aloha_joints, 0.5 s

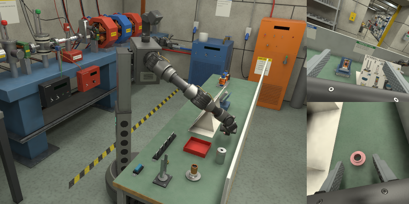R joints 58 46 -97 50 -18 40 -132, 619 -379 43, 37 67 -65, 88 -48 0, 60. L joints 0 55 42 120 -61 20 -96, 472 416 484, 72 -69 -7, -68 -72 14, 110. Torso joints 851. Base. Camera -287 -1776 1009, 21 88 -44, 98 -21 5
[0.006, 0.966, 0.737, 2.103, -1.056, 0.343, -1.683, 1.00, 1.009, 0.796, -1.685, 0.876, -0.320, 0.690, -2.303, 0.55, 0.851, 0.000, 0.000, 0.000]

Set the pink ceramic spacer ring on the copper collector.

[0.006, 0.966, 0.738, 2.104, -1.056, 0.343, -1.682, 1.00, 0.981, 0.706, -1.687, 0.773, -0.293, 0.703, -2.298, 0.55, 0.851, 0.000, 0.000, 0.000]
